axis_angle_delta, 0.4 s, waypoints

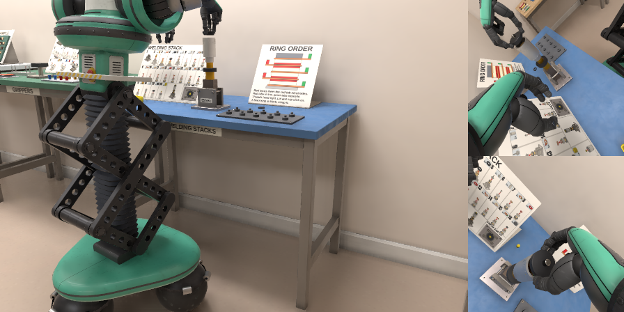R 471 -45 1075, 0 0 -100, 94 35 0, 47, tips 15 15 124, 24 76 125, 7 77 125, -10 43 56, -22 42 51. L 455 216 1040, 0 0 -100, 0 100 0, 36, tips 15 -21 124, 24 -73 126, 6 -72 125, -10 -40 66, -21 -39 60. Base. Camera -790 -1147 1049, 76 58 -30, 61 -79 -1

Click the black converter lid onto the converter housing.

right position: 0.0 0.0 -1.4; gripper: 3.2; thumb: 0.2 2.1 -0.4; index: -0.1 -1.0 -0.2; middle: 0.0 -1.2 -0.3; ring: 0.0 0.0 0.0; little: 0.0 0.0 0.0
left position: 0.0 -0.1 0.0; gripper: 3.6; thumb: 0.0 0.0 0.0; ring: 0.0 0.0 0.0; little: 0.0 0.0 0.0
base: 0.0 0.0 0.0
